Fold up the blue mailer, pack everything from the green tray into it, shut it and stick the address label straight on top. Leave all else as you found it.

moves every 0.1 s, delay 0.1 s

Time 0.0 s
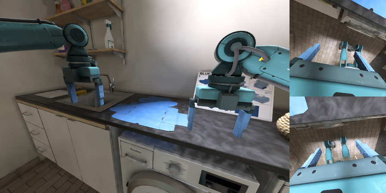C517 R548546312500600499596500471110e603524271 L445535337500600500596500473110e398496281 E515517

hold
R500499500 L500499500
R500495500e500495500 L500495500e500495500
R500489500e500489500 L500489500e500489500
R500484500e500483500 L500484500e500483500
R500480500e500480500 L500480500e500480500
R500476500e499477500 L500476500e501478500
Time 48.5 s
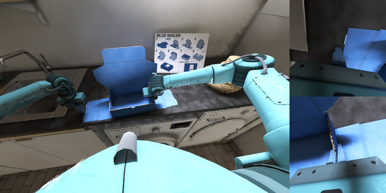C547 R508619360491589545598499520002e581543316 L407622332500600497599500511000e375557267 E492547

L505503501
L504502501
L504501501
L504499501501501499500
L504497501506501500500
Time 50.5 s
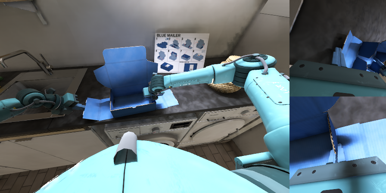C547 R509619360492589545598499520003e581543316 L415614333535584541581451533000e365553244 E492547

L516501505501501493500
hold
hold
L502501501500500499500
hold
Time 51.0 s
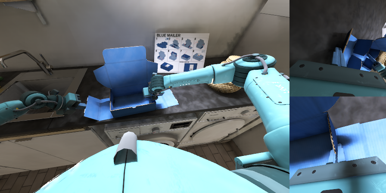C547 R509619360492589545598499520003e581543316 L419614334543580542576443531000e366555244 E492547

hold
L512490502
L523479504
L529474505500501502500
L531475506500502503514
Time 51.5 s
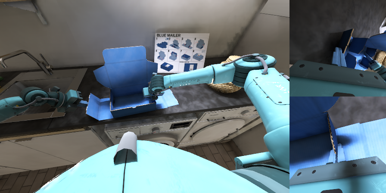C547 R509619360491589545598499520003e581543316 L425608335542580542576443531000e366555246 E492547

L531478507500502508509
L532481507499503512520
L530486506499504515500
L526491505499505516523e517497539
L524496505499505516500
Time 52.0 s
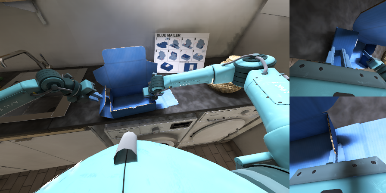C547 R509619360491589545598499520003e581543316 L440598338529587540587459527024e371556260 E492547

R499508499 L522499506499504517516
L520504507498504518500
L519508508499505518514
L517514509499503517500
L514518509500501516492
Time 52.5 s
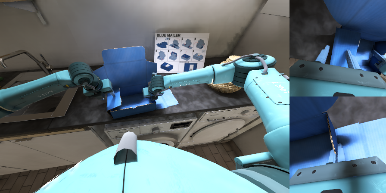C547 R508619360491589545598500521003e581543316 L451600341504593537597488519056e383555280 E492547

L507521510502500511500
L501523511505500505486
L496523514508499502500
L495524517509499501500
L496525515506500501500
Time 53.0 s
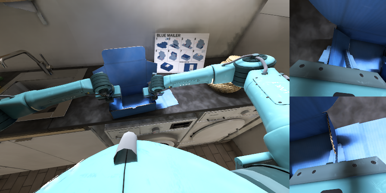C547 R509619360491589545598500521003e581543316 L453609346491589545598500520043e392558287 E492547

L497526509503500501484
L495517504502500500500
L495510500501501499490
L495505499500501499484
L493504499
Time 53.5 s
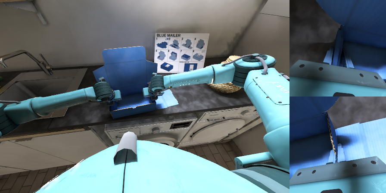C547 R509619360491589545598499520003e581543316 L451617349490586550598500520024e391562285 E492547

hold
hold
hold
L498503500499501500492
L498503500499501500492
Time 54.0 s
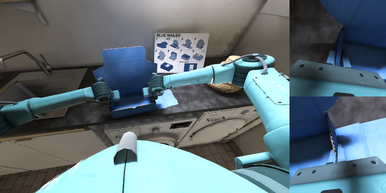C547 R508619360491589545598499520003e581543316 L450617349490586550598500520015e390562284 E492547

L498503500499501500493
L499503500500501500493
L499503500500501500494
L498501500500501500495
L496499500500501500495
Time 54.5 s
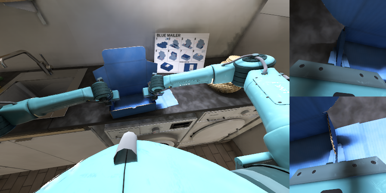C547 R508619360491589545598499520003e581543316 L449617349490586549598500521010e390562284 E492547

L495497499500501500495
L495499500
L498505501
L500510501
L501514501500502499500
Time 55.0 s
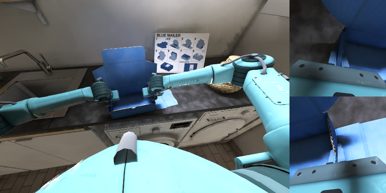C547 R508619360491589545598500520003e581543316 L448617349489586549598501521009e390561284 E492547

L501517501
hold
L501517501
hold
hold
R501504500502499501519 L499514501498502506500
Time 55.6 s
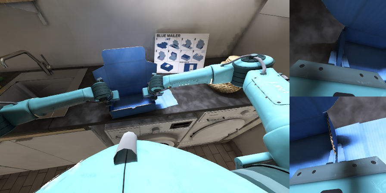C547 R508619360491589545598500520003e581543317 L448617349489586550598501521009e390562285 E492547

R501501500 L496512500496502511500
R501501501501500501500 L496513500496501511500
R502499501 L497514500497500508514
R503487496499500500500 L497516500
R505473491497500499500 L497518500
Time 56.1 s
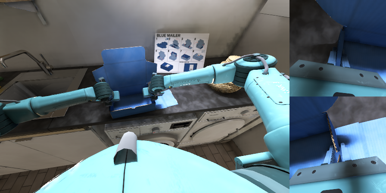C547 R509618359491589545598500520022e582543316 L448618349484586548598508519016e391561286 E492547

R505465488496500499500 L498519501499499504492
R505465488496500499500 L498521502
R505466489495500499500 L499521502
R508469491495500498490 L498521502
R524481501494500498500
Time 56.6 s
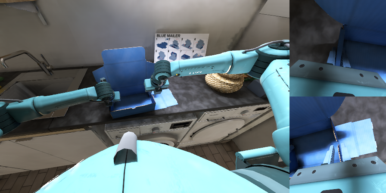C547 R511600352492592539598500520021e587533314 L448619349483587546598510518014e392561287 E492547

R541495511493500498489
R550503517492500498500
R550507517491500498495
R548513516488498497500
R546520515485497496500e510505493
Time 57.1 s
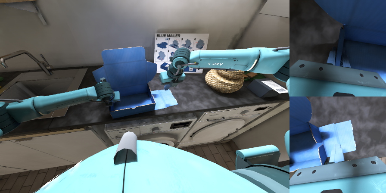C547 R533597356495596526598500520000e600532306 L448619349483587546598510518014e392561287 E492547

R541525514483496496500e502506499
R536529512483495496500
R527538509487496496500
R518543507491497497500
R509530504
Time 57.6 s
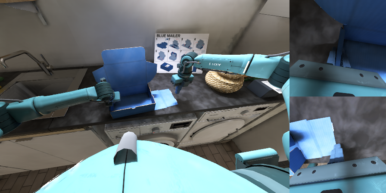C547 R552612360500600499596500527000e601537306 L448619349483587546598510518014e392561287 E492547

R503512503
R500502503500500499500
hold
hold
hold
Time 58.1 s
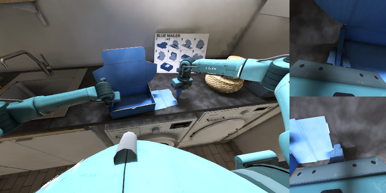C547 R554617361501600497596500528000e599540307 L448619349483587546598510518014e392561287 E492547

hold
R499502504
R499503505
hold
R499503503
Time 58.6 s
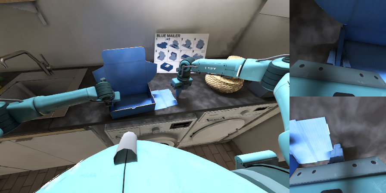C547 R554617361501600497596500528000e599540308 L448619349483587546598510518014e392561287 E492547

hold
hold
hold
R498511507499498500500
R497518510499497500500
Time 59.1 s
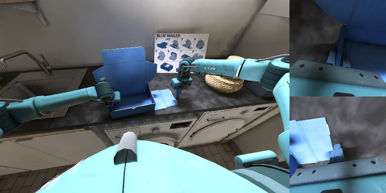C547 R554618362501600497596500528000e598540308 L448619349483587546598510518014e392561287 E492547

R496516508
R496507504500499500500
R492506502
R489506501
R490506501
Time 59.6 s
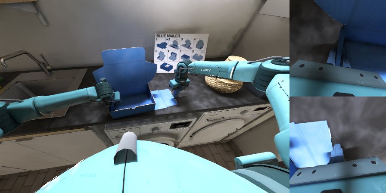C547 R552621364502600497595499531000e595542310 L448619349483587546598510518014e392561287 E492547

R494505501
hold
R495503501
R495502501500499502500
R495500501502499502500
R495497501508500503500
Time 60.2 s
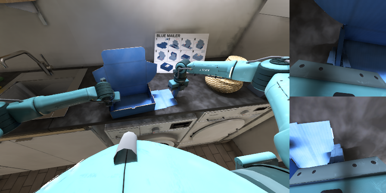C547 R551621363502600497595499531000e595542310 L448619349483587546598510518014e392561287 E492547

R494495501515500505500
R493494500518500506500
R492494499517502507500e522495483
R492494499512506509500e518495485
R491494498507510511500e514500487
